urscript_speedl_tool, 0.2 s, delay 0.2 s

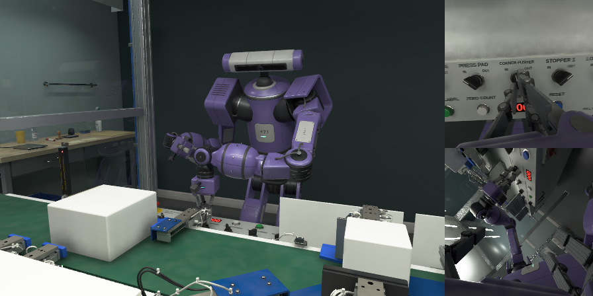R -112 297 1476, 63 20 -75, 59 51 63, 128. L -66 478 1183, 0 100 0, -97 0 25, 9. Camera 1299, 0 17 99, 100 1 0

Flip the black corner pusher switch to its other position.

speedl(in_tool([0.000, 0.000, 0.000, 0.00, 0.00, 0.00]), a=5) # right
rq_move(0) # right
speedl(in_tool([0.000, 0.010, 0.000, -0.02, -0.02, -0.73]), a=5) # left
rq_move(237) # left
